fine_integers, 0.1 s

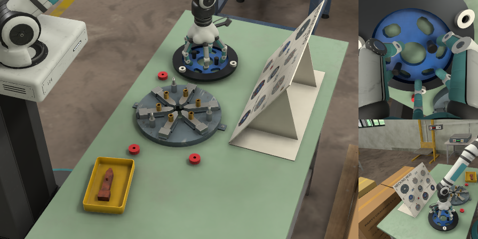R 490 418 837, 0 0 -100, -15 -99 0, 82, tips 0 -53 147, 62 -20 147, 28 38 147, -28 38 147, -62 -20 147. Base. Camera 963 -1196 2108, -24 69 -68, 95 31 -2
49007,41825,83749,31307,-2366,-11,8243,0,-5321,14675,6199,-2004,14677,2795,3815,14659,-2777,3809,14651,-6181,-2015,14682,0,0,0

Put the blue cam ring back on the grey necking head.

48994,41814,83692,31311,-2361,-6,8177,0,-5131,14676,6068,-1957,14676,2783,3819,14652,-2766,3814,14644,-6049,-1973,14681,-15,5,0
